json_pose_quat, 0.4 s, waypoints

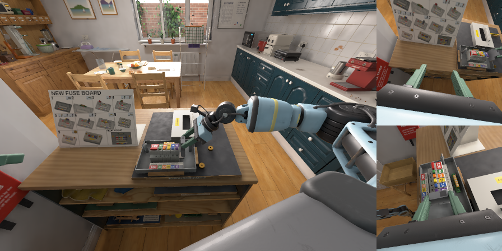R 512 -140 135, 23 68 -70, 95 -31 1, 44. L 453 307 300, 61 -28 -74, -42 -91 0, 62. Base. Head -20 40. Camera 157 -29 532, 72 -26 -64, -33 -94 0
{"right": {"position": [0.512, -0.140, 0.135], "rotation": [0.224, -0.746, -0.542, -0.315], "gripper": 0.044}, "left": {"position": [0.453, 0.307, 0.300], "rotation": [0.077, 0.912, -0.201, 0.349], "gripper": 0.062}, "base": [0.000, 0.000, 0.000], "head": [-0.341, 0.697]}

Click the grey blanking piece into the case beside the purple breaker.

{"right": {"position": [0.512, -0.140, 0.125], "rotation": [0.225, -0.746, -0.542, -0.316], "gripper": 0.034}, "left": {"position": [0.453, 0.307, 0.301]}, "head": [-0.338, 0.697]}
